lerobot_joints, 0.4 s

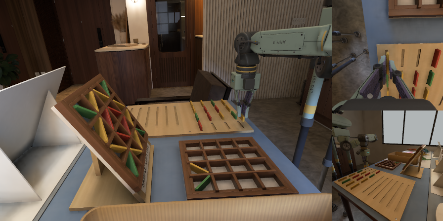R joints -53 103 80 137 74 87 24, 527 -100 55, 0 0 -100, 94 -33 0, 6. Torso joints 590. Base. Camera 1001 452 354, -28 -88 -38, -94 33 -5
{"j1.pos": -52.8, "j2.pos": 103.4, "j3.pos": 79.6, "j4.pos": 137.5, "j5.pos": 73.5, "j6.pos": 86.9, "j7.pos": 24.1, "grip.pos": 5, "t1.pos": 590.0, "forward.pos": 0.0, "left.pos": 0.0, "turn_left.pos": 0.0}

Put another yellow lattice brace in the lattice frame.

{"j1.pos": -55.1, "j2.pos": 101.6, "j3.pos": 78.0, "j4.pos": 126.8, "j5.pos": 73.5, "j6.pos": 92.3, "j7.pos": 47.6, "grip.pos": 0, "t1.pos": 590.0, "forward.pos": 0.2, "left.pos": -0.1, "turn_left.pos": 0.0}
